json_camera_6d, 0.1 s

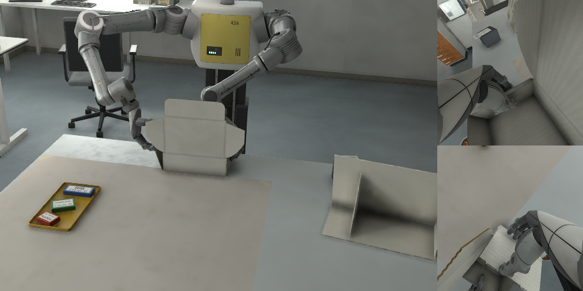R -229 -25 2014, 90 44 -2, -41 84 35, 69, tips 11 2 133, 25 91 136, 5 83 132, -11 91 132. L 30 37 2025, -21 95 22, -96 -24 11, 12, tips 17 -44 134, 25 -72 136, 7 -72 136, -12 -71 132. Base. Camera 975, 3 -90 -44
{"right": {"position": [-0.229, -0.025, 2.014], "rotation": [-0.172, 0.310, -0.935, -0.409, 0.841, 0.354], "gripper": 0.069, "thumb": [0.011, 0.002, 0.133], "index": [0.025, 0.091, 0.136], "middle": [0.005, 0.083, 0.132], "ring": [-0.011, 0.091, 0.132]}, "left": {"position": [0.030, 0.037, 2.025], "rotation": [-0.156, 0.189, -0.969, -0.964, -0.241, 0.109], "gripper": 0.012, "thumb": [0.017, -0.044, 0.134], "index": [0.025, -0.072, 0.136], "middle": [0.007, -0.072, 0.136], "ring": [-0.012, -0.071, 0.132]}, "base": [0.000, 0.000, 0.000]}

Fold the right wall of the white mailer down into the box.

{"right": {"position": [-0.207, -0.012, 2.016], "rotation": [-0.165, 0.269, -0.949, -0.540, 0.780, 0.315], "gripper": 0.056, "thumb": [0.012, 0.019, 0.134], "index": [0.025, 0.087, 0.136], "middle": [0.006, 0.086, 0.135], "ring": [-0.011, 0.087, 0.132]}, "left": {"position": [0.029, 0.039, 2.026], "rotation": [-0.158, 0.191, -0.969, -0.963, -0.247, 0.108], "gripper": 0.007, "thumb": [0.017, -0.048, 0.133], "index": [0.024, -0.065, 0.135], "middle": [0.007, -0.070, 0.135], "ring": [-0.012, -0.071, 0.131]}, "base": [0.000, 0.000, 0.000]}
